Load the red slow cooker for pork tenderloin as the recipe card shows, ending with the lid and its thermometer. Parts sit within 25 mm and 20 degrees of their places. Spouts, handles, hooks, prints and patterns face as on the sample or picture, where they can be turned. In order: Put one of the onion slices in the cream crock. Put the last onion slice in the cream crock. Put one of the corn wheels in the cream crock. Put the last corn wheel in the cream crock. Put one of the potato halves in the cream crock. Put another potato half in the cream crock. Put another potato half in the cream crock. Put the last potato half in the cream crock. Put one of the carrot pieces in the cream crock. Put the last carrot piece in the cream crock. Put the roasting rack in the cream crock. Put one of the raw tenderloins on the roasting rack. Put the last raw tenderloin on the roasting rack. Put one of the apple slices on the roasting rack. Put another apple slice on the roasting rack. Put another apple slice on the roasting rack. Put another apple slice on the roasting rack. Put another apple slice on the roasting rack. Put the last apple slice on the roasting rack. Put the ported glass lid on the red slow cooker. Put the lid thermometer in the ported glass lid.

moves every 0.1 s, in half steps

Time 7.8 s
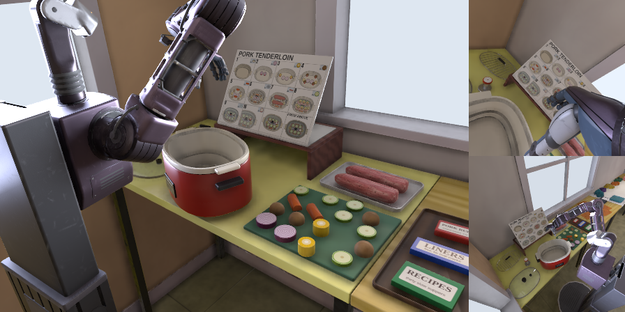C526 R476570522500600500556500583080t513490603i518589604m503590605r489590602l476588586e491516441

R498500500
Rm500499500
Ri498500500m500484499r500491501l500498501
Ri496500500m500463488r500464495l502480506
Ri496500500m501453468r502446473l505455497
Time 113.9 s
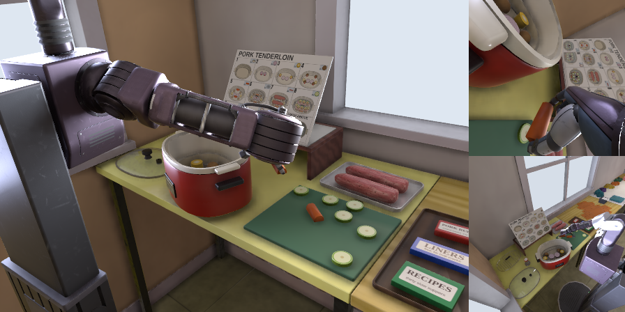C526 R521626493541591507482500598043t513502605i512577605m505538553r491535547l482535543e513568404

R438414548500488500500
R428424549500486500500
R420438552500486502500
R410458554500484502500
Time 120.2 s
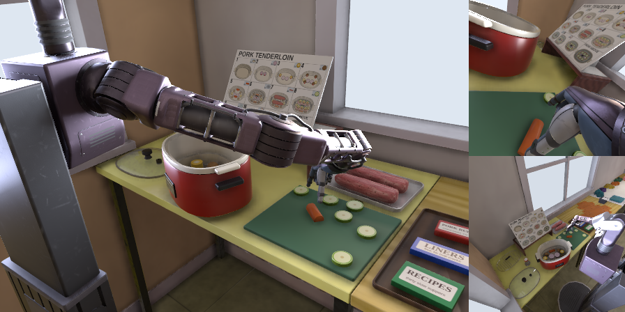C526 R546640470473596494484502599054t512494605i512584605m505536562r492534555l482533550e514575413

R501518496
R500508500
hold
R498500500
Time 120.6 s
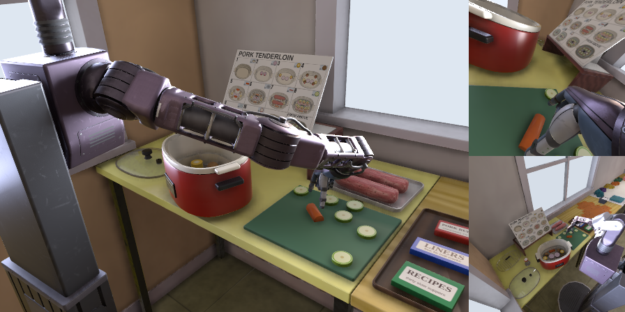C526 R546643469473596494484502599054t512494605i512584605m505536562r492534555l482533550e513577416

hold
hold
R498516500
R498536500
R496546500
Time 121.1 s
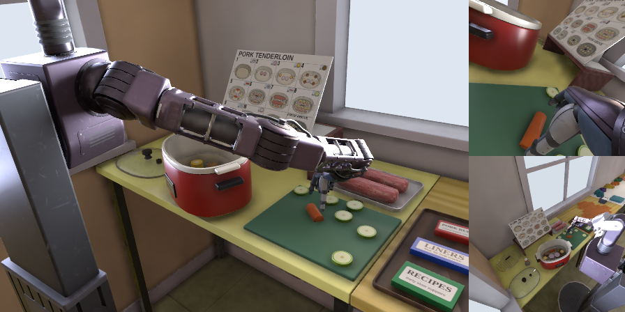C526 R546646469473596493484502599054t512494605i512584605m505536562r492534555l482533550e513579418

R498542500
R498536500
R498530500
R496518500
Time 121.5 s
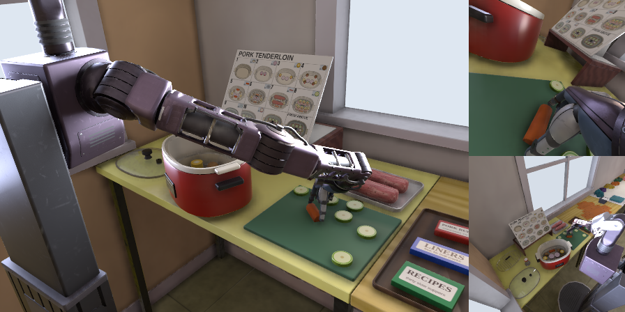C526 R546654469473596493484502599054t512494605i512584605m505536562r492534555l482533550e512583423

hold
hold
Rt500504500i500496500
hold
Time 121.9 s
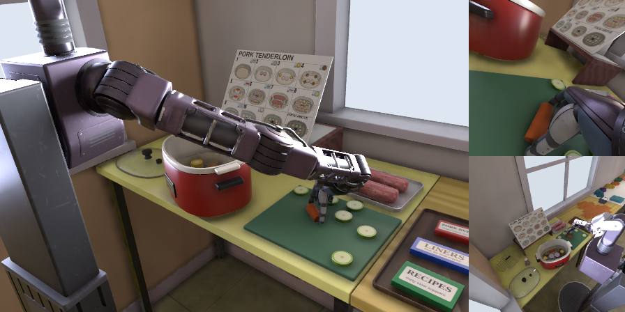C526 R546655469473596493484502599050t512496605i512581606m505536562r492534555l482533550e511584424

Rt500504500i500497500
R498498500t500504500i500496500
Rt500504500i500496500
Rt500504500i500496500
Rt500502500i500498500
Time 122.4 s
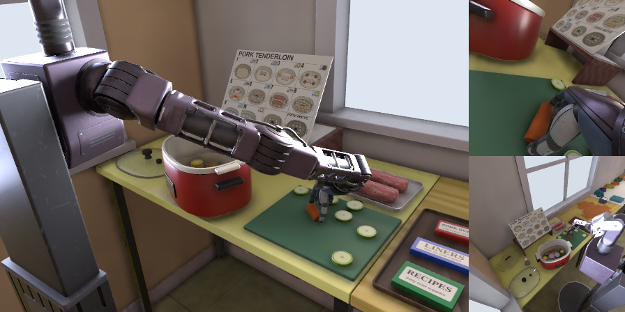C526 R546655469473596493484502599044t512500605i512578605m505536562r492534555l482533550e511584424

Rt500507501i500494501m500500499r500500499l500500499
Rt501511501i501489501m500500497r500500497l500500498
Rt501512501i501488501
Rm500500497l501500498
Rm500500497r500500498l501501498
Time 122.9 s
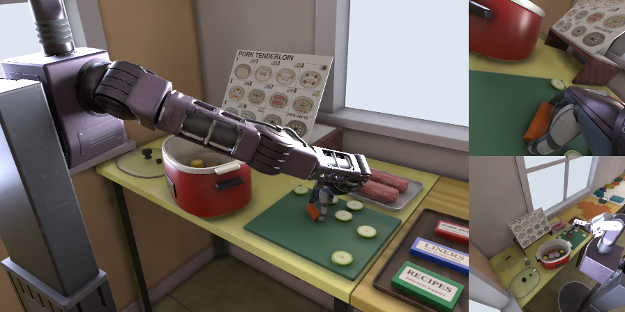C526 R546655469473596493484502599043t513501605i513577606m505536559r492534553l482533548e511584424

Rr500500498
Rm500500497r500500498l500500498
hold
Rm500500497r500500498l500500498
R494486501
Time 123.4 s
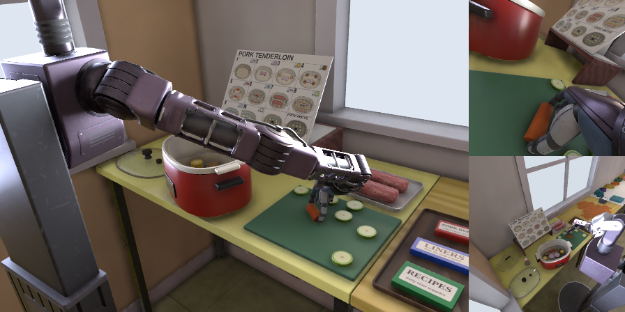C526 R546655469473596493484502599043t513501605i513577606m505536555r492533550l482533545e511584424

R488464503
R473438511500498498500m500501499r500501498l500501499
R454414522500496498500
R437404528500494500500
